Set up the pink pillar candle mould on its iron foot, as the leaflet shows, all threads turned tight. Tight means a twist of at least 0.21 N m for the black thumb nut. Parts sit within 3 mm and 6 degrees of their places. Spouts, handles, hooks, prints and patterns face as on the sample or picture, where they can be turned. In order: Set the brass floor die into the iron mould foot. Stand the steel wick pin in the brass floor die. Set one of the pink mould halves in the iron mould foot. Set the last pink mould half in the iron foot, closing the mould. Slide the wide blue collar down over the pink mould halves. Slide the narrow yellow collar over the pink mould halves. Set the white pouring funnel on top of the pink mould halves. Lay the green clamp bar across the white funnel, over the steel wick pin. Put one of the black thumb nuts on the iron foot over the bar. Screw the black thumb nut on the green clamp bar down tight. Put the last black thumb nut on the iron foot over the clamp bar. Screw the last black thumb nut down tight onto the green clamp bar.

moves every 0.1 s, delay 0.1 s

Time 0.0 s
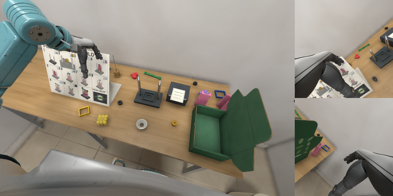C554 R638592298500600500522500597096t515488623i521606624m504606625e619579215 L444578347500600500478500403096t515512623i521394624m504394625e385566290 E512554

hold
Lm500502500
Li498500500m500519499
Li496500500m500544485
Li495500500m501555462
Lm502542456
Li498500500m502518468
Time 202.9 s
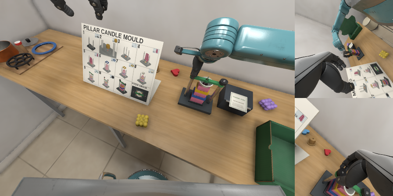C554 R548586343499600500543500590027t514525625i522567625m503566626e604538289 L463526327505589546401499511053t515488624i521419625m504418625e392532293 E502554

R500499500m501506500
Rt501498500
hold
R502500502500499500500
R504499506500497500500
R502499510500494500500
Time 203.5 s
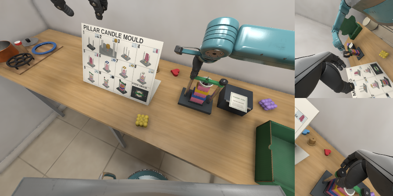C554 R548586343499600500543500590037t515521624i522573626m504573626e604538289 L463526327505589546401499511053t515488624i521419625m504418625e392532293 E502554

R495499512500493500500
R484500501501494500500
R472500482501494500500t501506500
R477501477500493500500
R497500491500493500500t500501500
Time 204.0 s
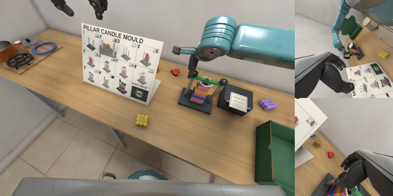C554 R542585343499600500533500594038t515520625i522573626m504573626e602538290 L463526327505589546401499511053t515488624i521419625m504418625e392532293 E502554

R519500501499494500500m500498499
R534501499499494500500e530497476
R535501490500494500500m499496499e532496472
R525500482500494500500
R511500495499494499500i499495499m500499500
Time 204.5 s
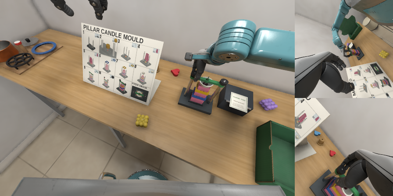C554 R550585339499600500521500598038t515521625i522577626m504573625e611537282 L463526327505589546401499511053t515488624i521419625m504418625e392532293 E502554

R499500522499493500500i499493499
R491500532500495500500i499494499m500501500
R487501518i500498500
R485500504501499500500i500501500
R484500504
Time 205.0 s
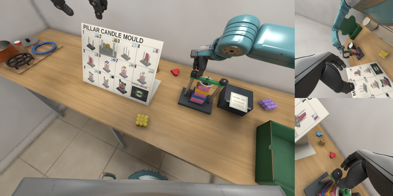C554 R550585345500600499512501599038t512518625i521571625m504572625e610538283 L463525327505589546401499511053t515488624i521419625m504418625e392532293 E502554

R481500496t505505499
R476500477t506507499
R483500474e496497503
R499499492t500501500
R517500505t499499500
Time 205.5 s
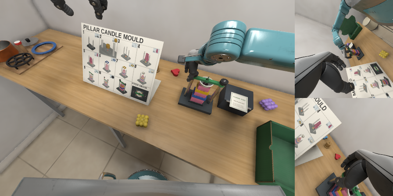C554 R541585339500600501512499599036t516522624i521572625m504574626e607538287 L463525327505589546401499511053t515488624i521419625m504418625e392532293 E502554

R532501504m500497499
R536501494m499496499
R527500484
R512501495m500499500
R498501521i500493499
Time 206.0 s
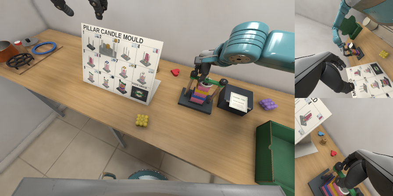C554 R552585338499600501512499599038t516521624i521578626m504572625e615538278 L463526327505589546401499511053t515488624i521419625m504418625e392532293 E502554

R490500531i500495500
R486500517i500499500m500501500e485497515
R485500504500500500500
R484499504t503504500i500501500
R481500496t504505500
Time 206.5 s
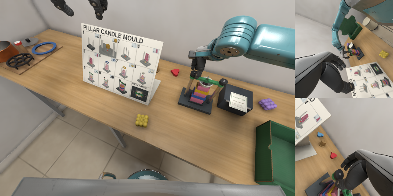C554 R548586345500600500511500599040t512517624i521571625m504572625e609538284 L463526328504589546401499511053t515488624i521419625m504418625e392532293 E502554

R477500477t504507500
R484500474
R499499492t500501500
R517501505t499499500
R532501503m500496499
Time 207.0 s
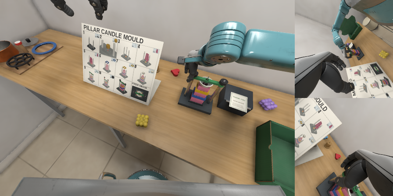C554 R541585340500600500511500599036t516523624i521572625m504575626e607538287 L463526327505589546401499511053t515488624i521419625m504418625e392532293 E502554

R536501494m499496500e525497476
R526500485
R512501495m500499500
R499501521i500493499m500501500
R491500531i500494499
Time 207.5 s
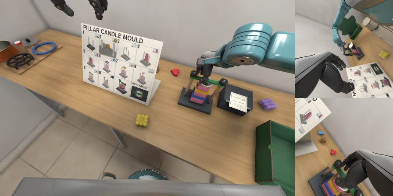C554 R553586338500600500512500599037t515522624i521576626m504571625e615538278 L463526327505589546401499511053t515488624i521419625m504418625e392532293 E502554

R486500517i500498500
R485500503i500501500
R484499503t504504500
R481500497t505505500
R477500478t506507500e492497507
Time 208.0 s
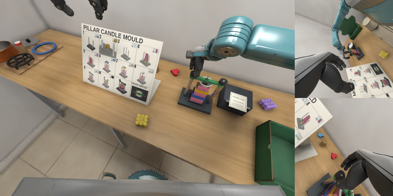C554 R547586346500600500511500599041t511517624i521572625m504572625e608538285 L463525327504589546401499511053t515488624i521419625m504418625e392532293 E502554

R484500474t503504500
R500499491t500501500
R517500505t499499500
R532501504m500497499
R536501494t499499500m499496499
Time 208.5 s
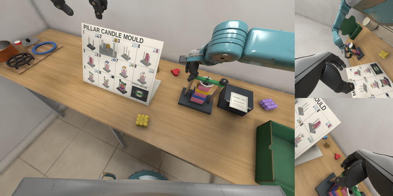C554 R543585340500600500511500599036t516522624i521572625m505575626e608537285 L463525327505589546401499511053t515488624i521419625m504418625e392532293 E502554

R527501484m499495499
R512501495i499495500m500499500
R498500521i499493500
R493500532i500494500m500501500
R496501520i500499500e490497510
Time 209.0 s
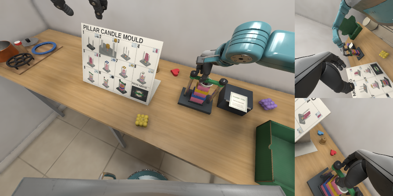C554 R552585341499600500512500599036t515522624i521573625m504571625e614538280 L463525327505589546401499511053t515488624i521419625m504418625e392532293 E502554

Ri500501500
hold
R500500501t502505499
R499500501
R494500499t502506499
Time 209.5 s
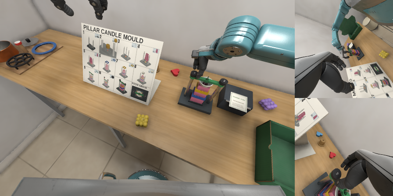C554 R552586346500600500512500599040t514518625i521572625m504572625e611537282 L463526327505589546401499511053t515488624i521419625m504418625e392532293 E502554

R488500498t502507500
R484500501t504507500
R482499503
R478499488t506509499
R477500472t505510499
